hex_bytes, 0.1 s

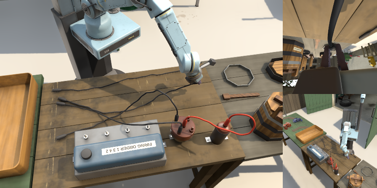R 274 834 664, 42 89 19, -58 10 81, 14. Base. Camera 923, 0 82 58, 100 0 0

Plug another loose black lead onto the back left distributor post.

82F7AD77280E8BF796FFF800800800
